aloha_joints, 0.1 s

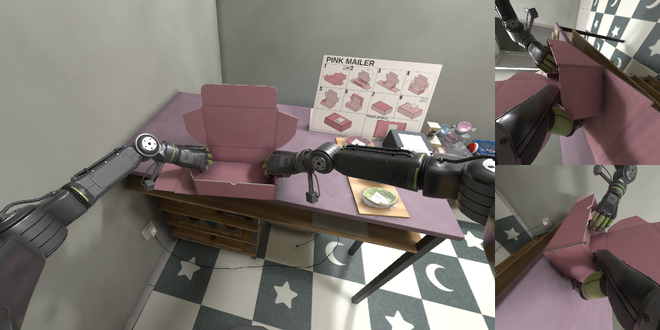R joints 81 31 -108 79 93 -19 -47, 582 -71 820, 48 -1 -88, 13 99 6, 6, tips 16 45 122, 21 64 124, 4 67 125, -13 68 122, -27 69 109. L joints 53 37 -58 66 102 -48 -110, 613 184 823, 65 -11 -75, 17 98 0, 0, tips 10 -38 124, 21 -50 125, 5 -50 124, -13 -50 123, -27 -50 109. Torso joints 392. Base. Head 3 46. Camera 76 4 1366, 71 4 -70, 5 -100 0
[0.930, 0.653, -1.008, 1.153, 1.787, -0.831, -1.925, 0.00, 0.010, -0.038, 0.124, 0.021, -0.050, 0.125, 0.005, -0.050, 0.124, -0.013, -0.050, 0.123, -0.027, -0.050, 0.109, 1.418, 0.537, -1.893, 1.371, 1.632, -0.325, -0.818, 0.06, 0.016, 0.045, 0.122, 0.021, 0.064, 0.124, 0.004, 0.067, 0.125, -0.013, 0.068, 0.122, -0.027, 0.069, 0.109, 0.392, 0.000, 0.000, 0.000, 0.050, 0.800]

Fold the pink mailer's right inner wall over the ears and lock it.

[0.922, 0.647, -1.008, 1.134, 1.792, -0.831, -1.932, 0.00, 0.018, -0.066, 0.112, 0.020, -0.038, 0.119, 0.004, -0.045, 0.122, -0.012, -0.044, 0.120, -0.028, -0.049, 0.109, 1.436, 0.542, -1.956, 1.447, 1.138, -0.251, -0.384, 0.00, 0.015, 0.053, 0.119, 0.020, 0.062, 0.124, 0.004, 0.064, 0.124, -0.012, 0.064, 0.121, -0.027, 0.065, 0.109, 0.391, 0.000, 0.000, 0.000, 0.051, 0.800]
